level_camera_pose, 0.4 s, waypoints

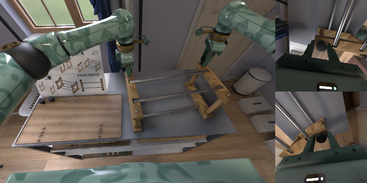R 350 371 472, 0 100 0, 17 0 99, 42. L -44 373 398, 1 100 1, 14 1 -99, 42. Base. Camera 595, 0 81 59, 100 0 0
R587593368500600500517500599042 L489593350501600501514501401042 B500500500

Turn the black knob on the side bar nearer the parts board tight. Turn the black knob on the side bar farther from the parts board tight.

R587593368500600501427500568042 L489593350502600500590499457042
